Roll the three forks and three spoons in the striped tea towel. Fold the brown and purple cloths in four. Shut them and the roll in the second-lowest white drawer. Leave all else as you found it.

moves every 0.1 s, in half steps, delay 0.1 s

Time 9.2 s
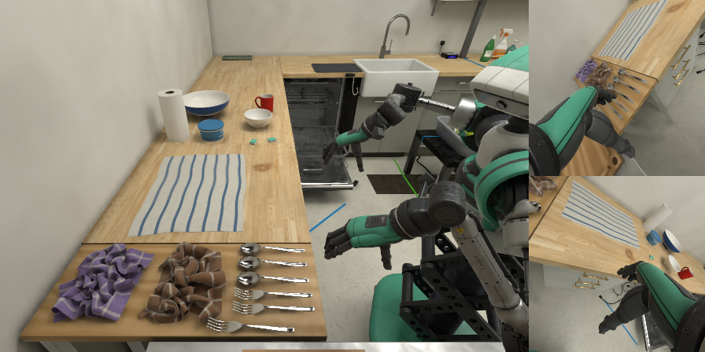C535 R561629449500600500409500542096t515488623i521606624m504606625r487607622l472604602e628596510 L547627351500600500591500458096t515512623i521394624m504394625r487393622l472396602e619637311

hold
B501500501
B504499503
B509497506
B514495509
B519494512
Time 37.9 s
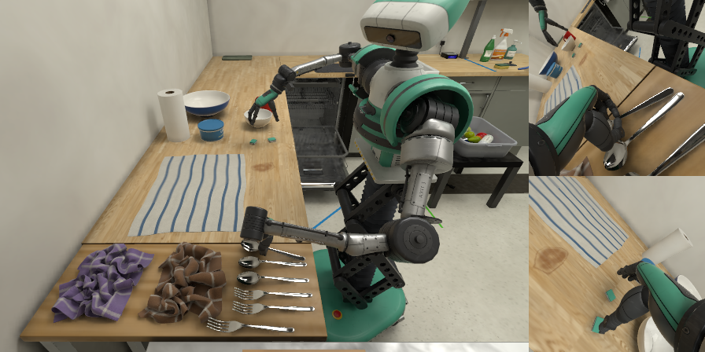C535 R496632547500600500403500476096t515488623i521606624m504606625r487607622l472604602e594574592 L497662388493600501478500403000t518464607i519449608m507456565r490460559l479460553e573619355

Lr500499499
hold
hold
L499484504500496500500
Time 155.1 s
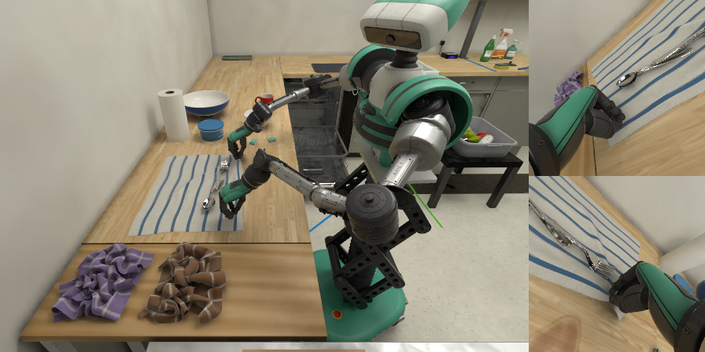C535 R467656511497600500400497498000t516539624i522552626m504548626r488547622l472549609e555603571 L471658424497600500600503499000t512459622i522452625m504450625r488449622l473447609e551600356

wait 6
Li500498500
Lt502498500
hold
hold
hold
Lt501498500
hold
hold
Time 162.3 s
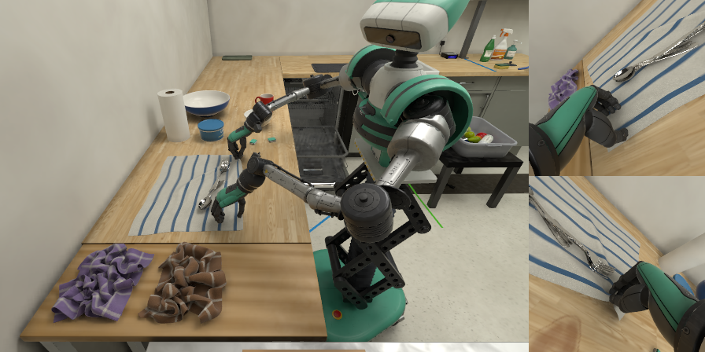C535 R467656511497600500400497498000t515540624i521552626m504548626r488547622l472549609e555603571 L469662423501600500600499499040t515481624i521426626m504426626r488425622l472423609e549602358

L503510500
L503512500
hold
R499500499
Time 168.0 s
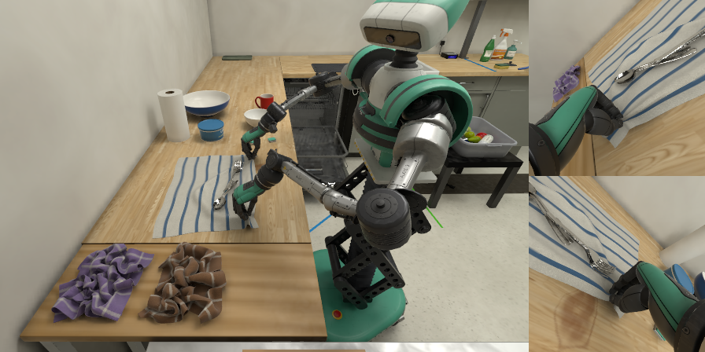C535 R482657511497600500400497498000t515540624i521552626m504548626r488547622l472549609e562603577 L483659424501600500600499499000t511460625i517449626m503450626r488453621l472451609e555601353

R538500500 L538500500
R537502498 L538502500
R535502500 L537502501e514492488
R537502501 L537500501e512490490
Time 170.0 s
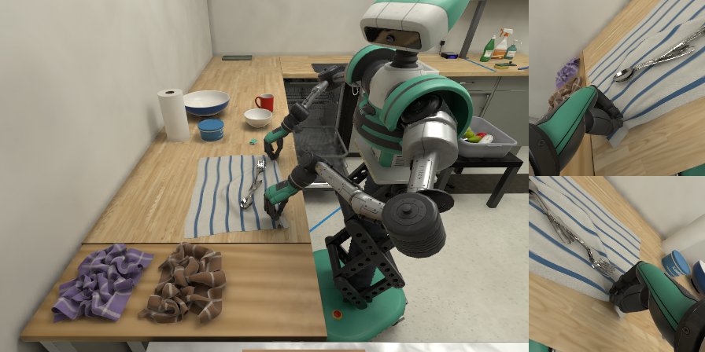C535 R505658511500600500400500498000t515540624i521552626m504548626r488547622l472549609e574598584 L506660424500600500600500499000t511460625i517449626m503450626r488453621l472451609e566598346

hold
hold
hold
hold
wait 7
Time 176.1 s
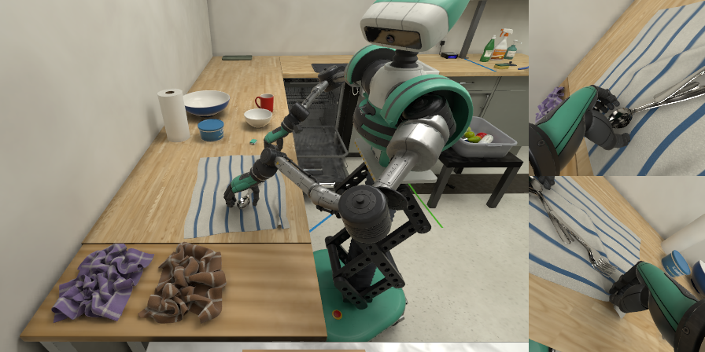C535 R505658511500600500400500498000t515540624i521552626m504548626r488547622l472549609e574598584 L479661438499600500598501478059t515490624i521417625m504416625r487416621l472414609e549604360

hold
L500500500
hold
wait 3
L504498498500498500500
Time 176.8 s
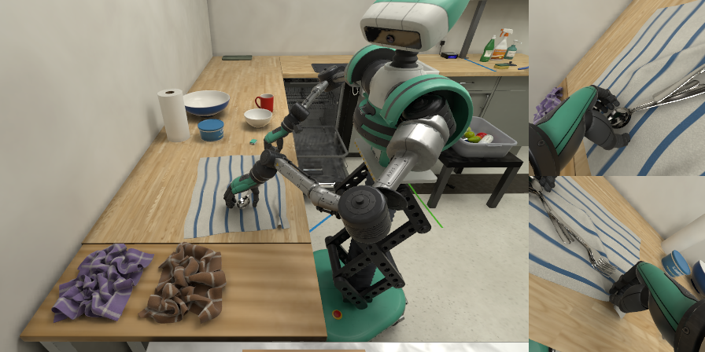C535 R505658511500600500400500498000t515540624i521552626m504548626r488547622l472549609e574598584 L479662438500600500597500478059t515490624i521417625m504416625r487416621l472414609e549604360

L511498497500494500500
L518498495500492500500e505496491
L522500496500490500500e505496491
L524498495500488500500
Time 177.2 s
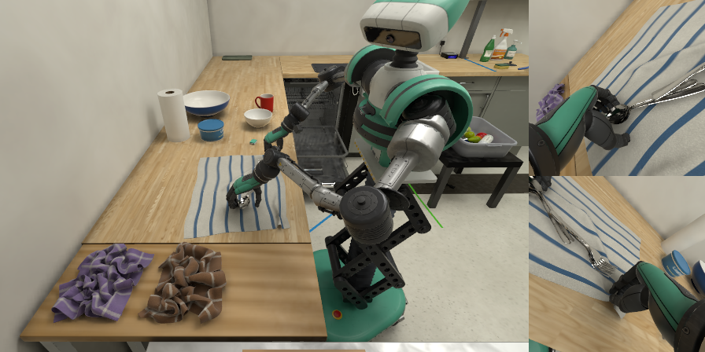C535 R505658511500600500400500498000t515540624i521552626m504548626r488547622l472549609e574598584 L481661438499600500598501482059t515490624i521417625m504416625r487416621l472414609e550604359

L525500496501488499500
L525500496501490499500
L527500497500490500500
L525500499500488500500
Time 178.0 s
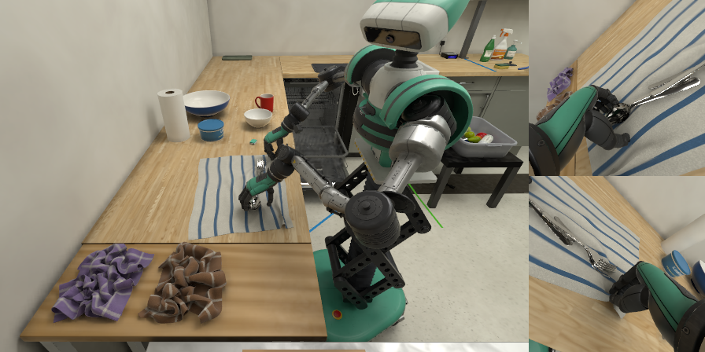C535 R505658511500600500400500498000t515540624i521552626m504548626r488547622l472549609e574599584 L492661437500600501600500500059t515490624i521416625m504416625r487416621l472414609e553606358

L525500499500486500500
L520500499500488500500
L514500502499492499500
L508500500
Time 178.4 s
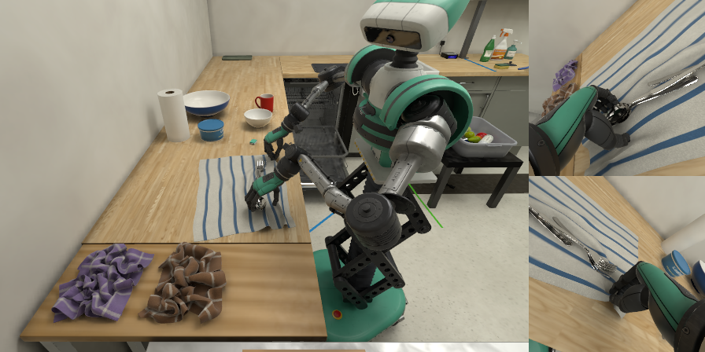C535 R505658511500600500400500498000t515540624i521552626m504548626r488547622l472549609e574599584 L496661437499600501600501508059t515490624i521416625m504416625r487416621l472414609e553607358

hold
hold
hold
hold
Li500501501
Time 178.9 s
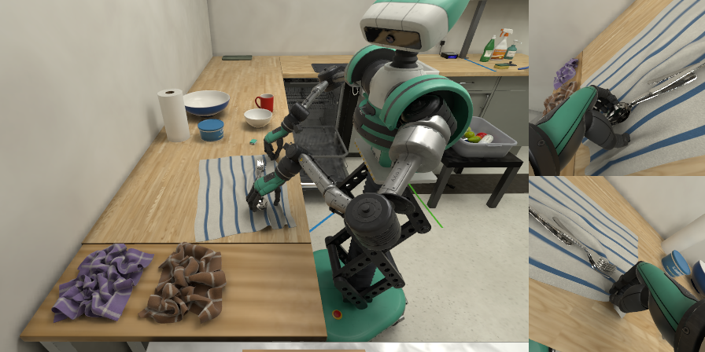C535 R505658511500600500400500498000t515540624i521552626m504548626r488547622l472549609e574599584 L497661437500600500600500509059t515490624i521416625m504416625r487416621l472414609e553608358

hold
hold
hold
hold
Li500502499
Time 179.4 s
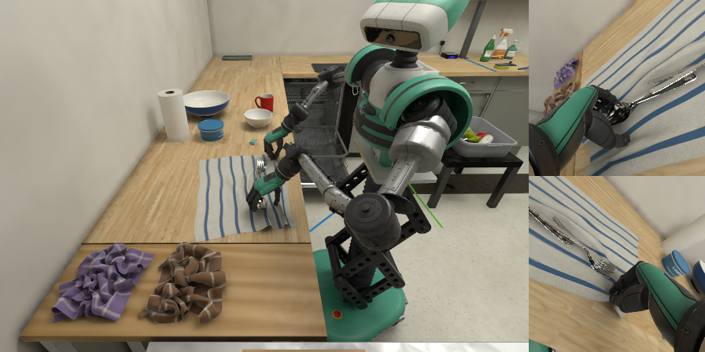C535 R505658511500600500400500498000t515540624i521552626m504548626r488547622l472549609e574599584 L497661437500600500600500509059t515490624i521416626m504416625r487416621l472414609e553608359

hold
hold
hold
hold
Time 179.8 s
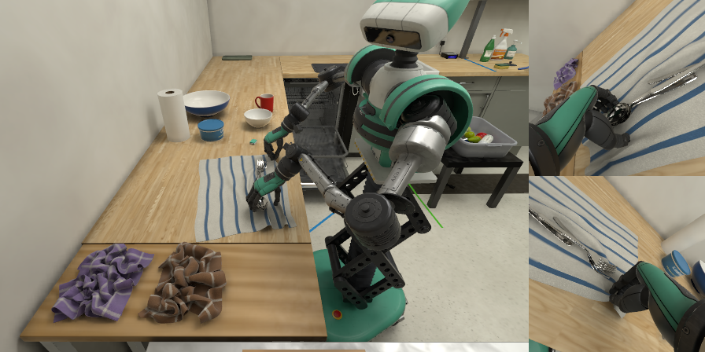C535 R505658511500600500400500498000t515540624i521552626m504548626r488547622l472549609e574599584 L497661437500600500600500509059t515490624i521418625m504416625r487416621l472414609e553608359

Li500499500
hold
hold
hold
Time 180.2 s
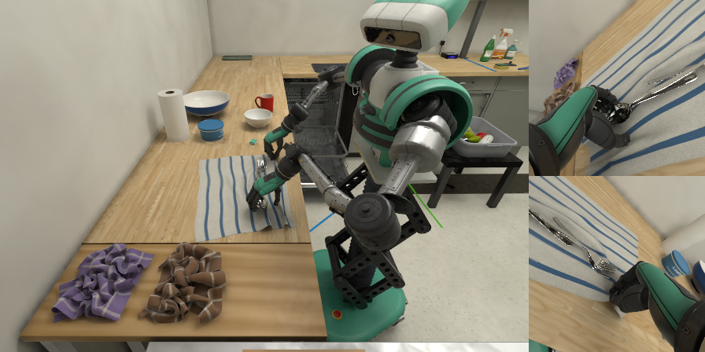C535 R505658511500600500400500498000t515540624i521552626m504548626r488547622l472549609e574599584 L497661437500600500600500509059t515490624i521417625m504416625r487416621l472414609e553608359

hold
hold
hold
hold
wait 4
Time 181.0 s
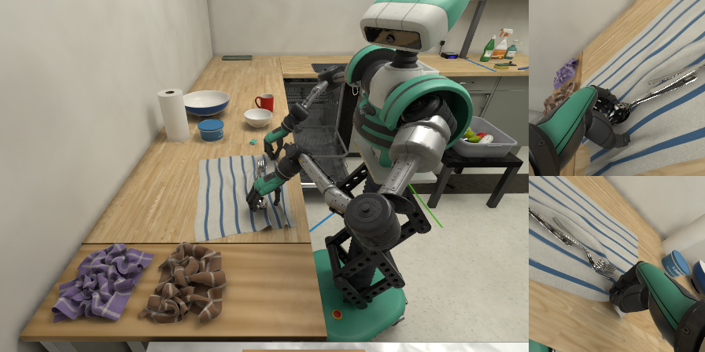C535 R505658511500600500400500498000t515540624i521552626m504548626r488547622l472549609e574599584 L497661437500600500600500509059t515490624i521417625m504416625r487416621l472414609e553608359

hold
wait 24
L499488501
L497472500
L503456497
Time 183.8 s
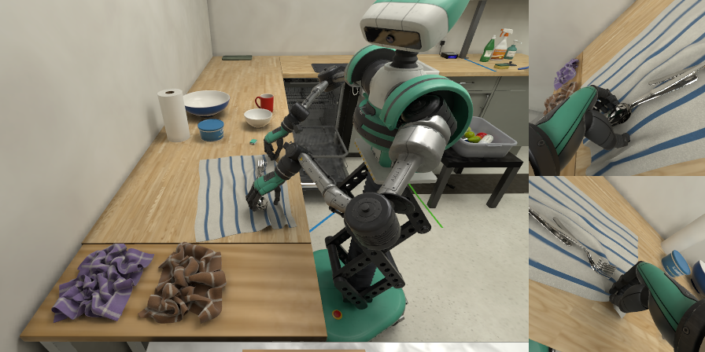C535 R505658511500600500400500498000t515540624i521552626m504548626r488547622l472549609e574599584 L497660437500600500600500509059t515490624i521417625m504416625r487416621l472414609e553608359

L509448490
L522464476e513474474
L531486463500498500500
L543502450501496499500
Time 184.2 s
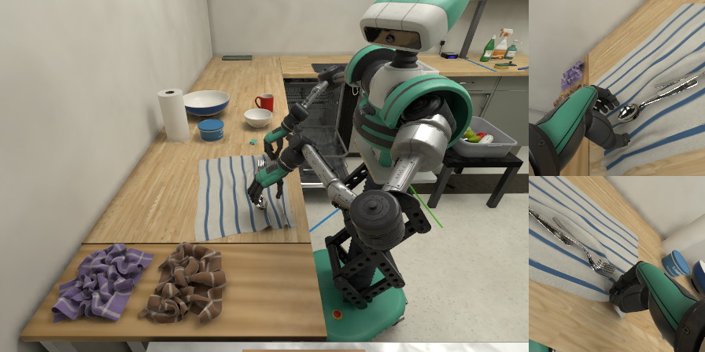C535 R505658511500600500400500498000t515540624i521552626m504548626r488547622l472549609e574599584 L499652433500600500600500509059t515490624i521417625m504416625r487416621l472414609e554604356

L547506443
L540510450500498497500
L531514466499498499500
L518522484
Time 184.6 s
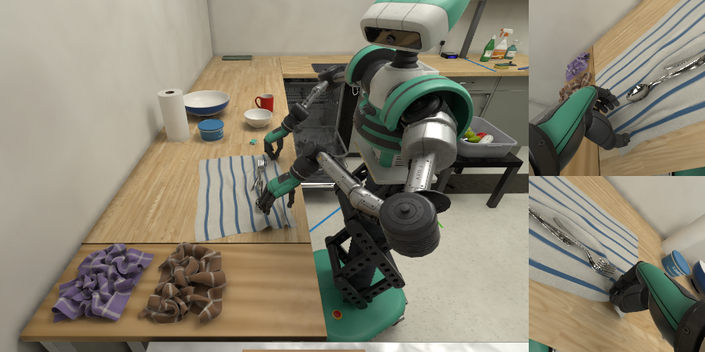C535 R505658511500600500400500498000t515540624i521552626m504548626r488547622l472549609e574599584 L508653423501600501599499511059t515490624i521417625m504416625r487416621l472414609e564598346

L505526494
L500518500
hold
L500500500
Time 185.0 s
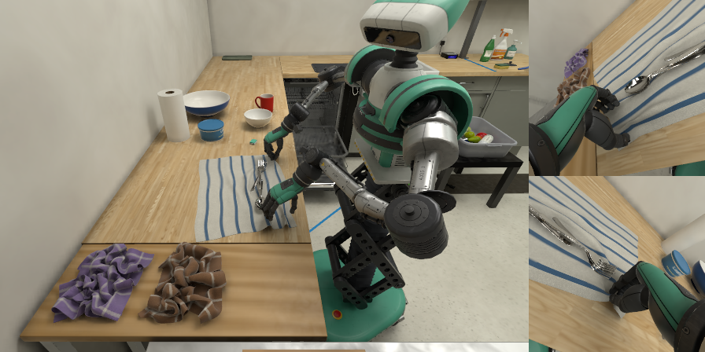C535 R505658511500600500400500498000t515540624i521552626m504548626r488547622l472549609e574599584 L510657422501600500599499512059t515490624i521417625m504416625r487416621l472414609e567598345

hold
hold
L500500500
hold
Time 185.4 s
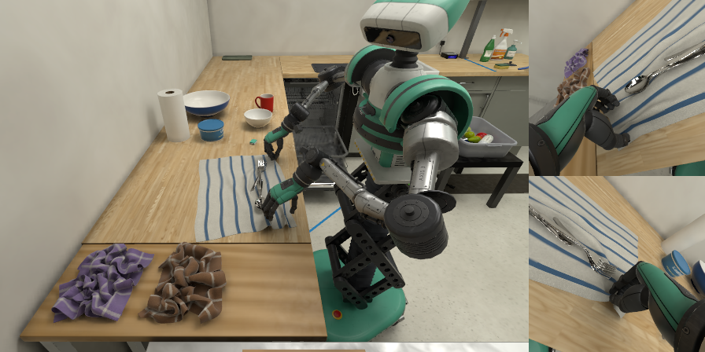C535 R505658511500600500400500498000t515540624i521552626m504548626r488547622l472549609e574599584 L510657422501600500599499512059t515490624i521417625m504416625r487416621l472414609e567598345

Lt500495500i500505500m500505500r500505500l500505500
L500504500t500494500l500506500
L500508500i500505500m500505500r500505500l500506500
L501510499t500496500i500505500m500505500r500505500l500505500
L501512499t500496500m500505500l500503500
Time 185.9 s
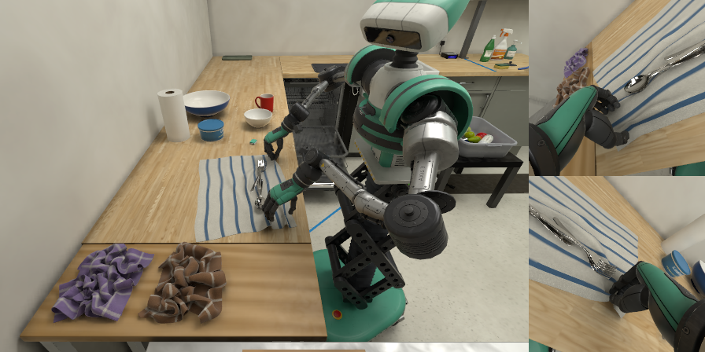C535 R505658511500600500400500498000t515540624i521552626m504548626r488547622l472549609e574599584 L510658422501600500599499512049t515485624i521421625m504421625r487421621l472420609e567599345

L500514500t500496500i500503500
L501514501t500494500i500503500
L501510501t500501500i500501500
L500506500t500500501
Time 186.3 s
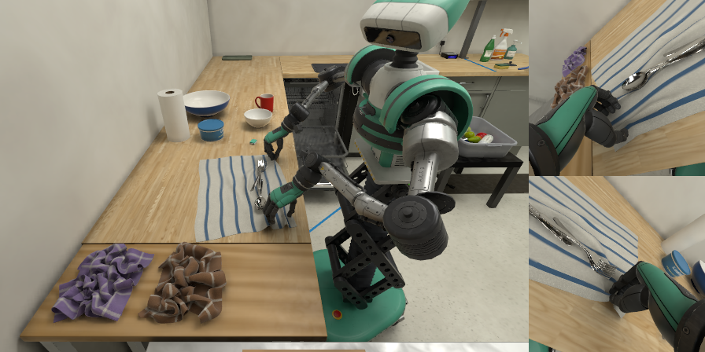C535 R505658511500600500400500498000t515540624i521552626m504548626r488547622l472549609e574599584 L510661422501600500599499512040t515481624i521426625m504426625r487425621l472423609e567600346

Lt500501500
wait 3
L500500500
L500504500
L500506500
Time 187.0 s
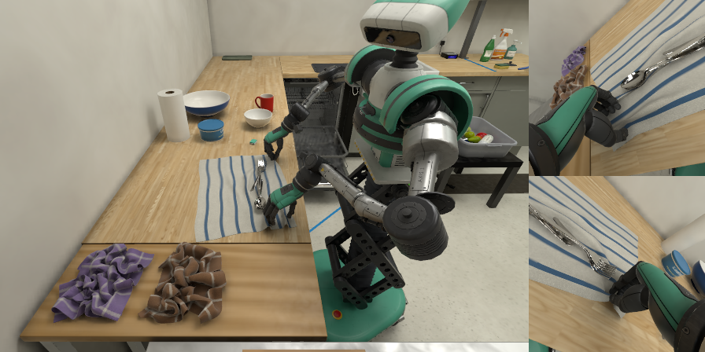C535 R505658511500600500400500498000t515540624i521552626m504548626r488547622l472549609e574599584 L510662422501600500599499512040t515481624i521426625m504426625r487425621l472423609e567600346

L500508500
L501508501
L503508500m500499500
hold
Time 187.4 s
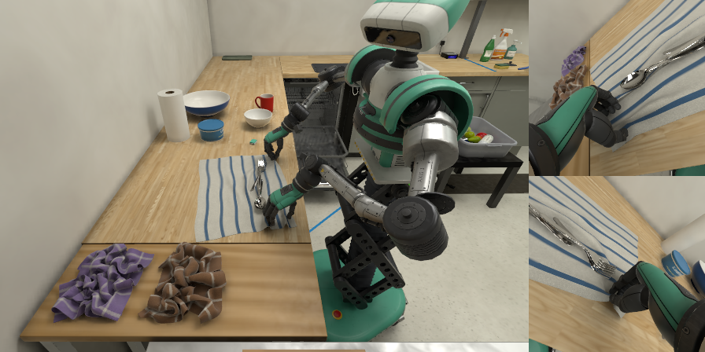C535 R505658511500600500400500498000t515540624i521552626m504548626r488547622l472549609e574599584 L510663422500600500599500512040t515481624i521426625m504426625r487425621l472423609e567600346

Li500499500
hold
Li500499501
Lt501500501
hold
Lt500496500i500504500m500504500r500504500l500505500
L499508499t500494500i500506500r500505500l500506500
L497508500m500505500r500505500l500506500
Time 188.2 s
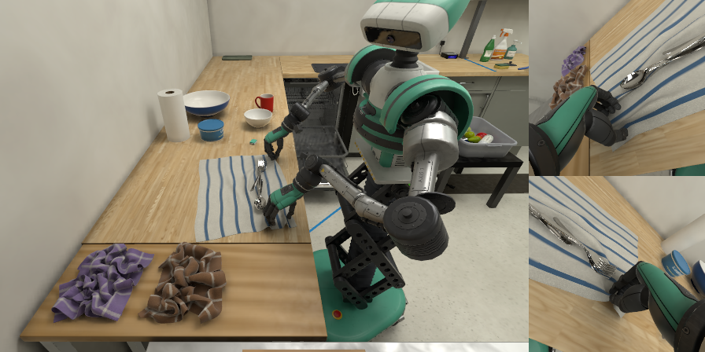C535 R505658511500600500400500498000t515540624i521552626m504548626r488547622l472549609e574599584 L510662422500600500599500512038t515480625i521427626m504427625r487427621l472426609e567600346

L497508500i500506500m500504500r500505500l500505500
Lt501495500i500506500m500504501r500505500l500505500
L499508499t501494500i500506500m500505500r500505500l500505500
L497508500i500507500m500505500r500505500l500505500
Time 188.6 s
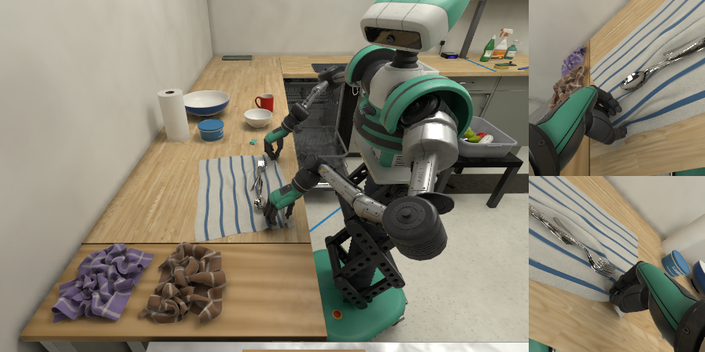C535 R505658511500600500400500498000t515540624i521552626m504548626r488547622l472549609e574599584 L509662422500600500599500512027t514475625i521434626m504433626r487433621l472432609e567600346

L497508500t500494500i500507500m500506500r500505500l500505500
L499506499t500494500i500507500m500505500r500505500l500505500
L499506499t500494500i500507500m500505500r500505500l500505500
L496508499t500493500i500507500m500506500r500505500l500505500
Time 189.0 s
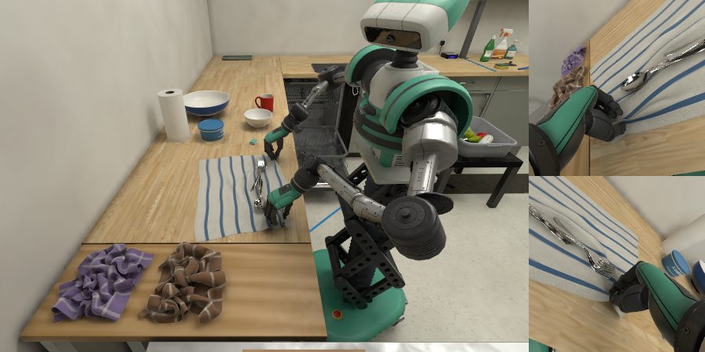C535 R505658511500600500400500498000t515540624i521552626m504548626r488547622l472549609e574599584 L508662422500600500599500512014t515469625i521441626m504439625r487439622l472439609e567600346

Lt500493499i500508499m500505500r500505500l501505500
L499506499t501493500i500508499m500506500r500505500l501505500
L499506499t501493499i500507498m500506499r500505500l500505500
L496506499m500506500r500505500l500505500
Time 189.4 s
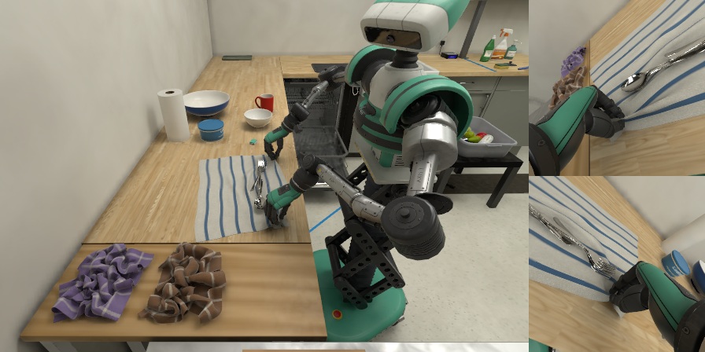C535 R505658511500600500400500498000t515540624i521552626m504548626r488547622l472549609e574599584 L508662422500600500599500512001t514463625i521449626m504446626r487445622l473445609e566601346

Lt501498499i500502499m500506500r500505500l500505500
L499508499t501495499m500503500r500505500
Lt501487496i500505498m500501498
Lt502479494i499508497m500502498l500501500
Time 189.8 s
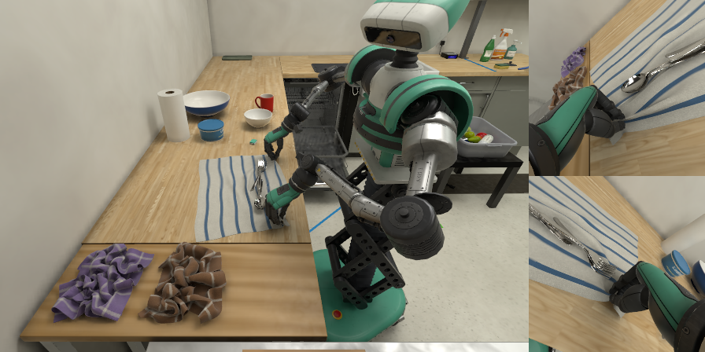C535 R505658511500600500400500498000t515540624i521552626m504548626r488547622l472549609e574599584 L507662422500600500599500512000t514465626i521452625m504451626r487451622l472450609e566601347

Lt503473490i498511495m501504497
Li498511495
L500506497
hold
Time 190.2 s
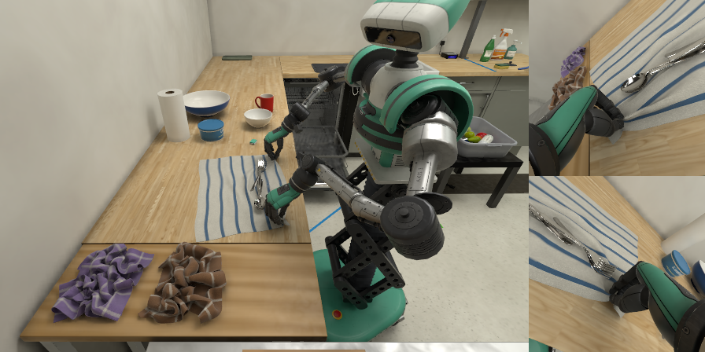C535 R505658511500600500400500498000t515540624i521552626m504548626r488547622l472549609e574599584 L507662422501600500599499512000t513462625i519450625m505449625r487453622l472451609e566601347

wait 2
L501492499
L504486498
L504480498
L506478500
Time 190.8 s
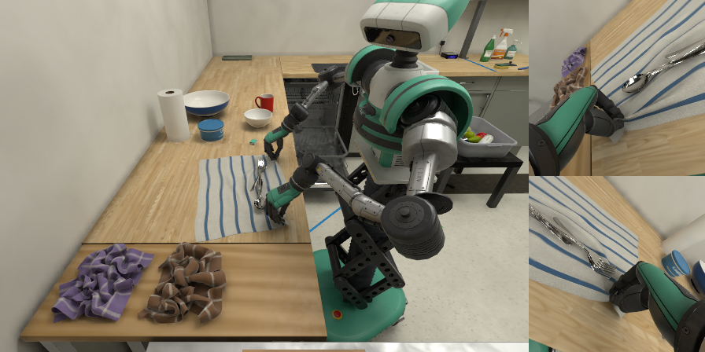C535 R505658511500600500400500498000t515540624i521552626m504548626r488547622l472549609e574599584 L507661422501600500599499512000t513462625i519450625m505449625r487453622l472451609e566600346

L504484501
L501494501
hold
hold
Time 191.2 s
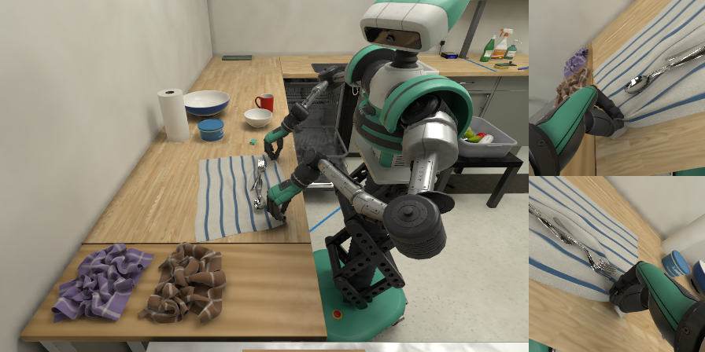C535 R505658511500600500400500498000t515540624i521552626m504548626r488547622l472549609e574599584 L508658422501600500599499512000t513462625i519450626m505449625r487453622l472451609e567599346

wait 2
R497492500499498499500 L497496500501498499500
R494484500500498497500 L494492500
R487476499500498494500 L490488502500500497500
R483472498501496493500 L486486503500500497500
